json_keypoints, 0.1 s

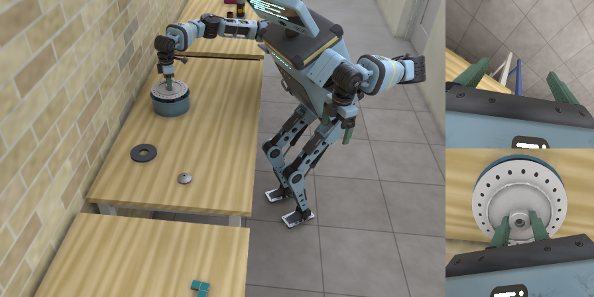R 659 -184 118, 0 0 -100, 17 99 0, 37. L 288 557 256, 0 0 -100, 0 100 0, 110. Base. Camera 1069 1379 1081, -31 -70 -65, -91 40 0
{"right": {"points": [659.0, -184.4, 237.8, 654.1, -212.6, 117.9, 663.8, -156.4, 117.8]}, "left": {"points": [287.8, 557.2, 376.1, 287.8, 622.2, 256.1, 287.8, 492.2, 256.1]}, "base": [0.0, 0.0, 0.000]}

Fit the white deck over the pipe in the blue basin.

{"right": {"points": [659.1, -184.4, 231.8, 654.9, -207.7, 111.9, 663.0, -161.3, 111.8]}, "base": [0.2, 0.0, 0.000]}
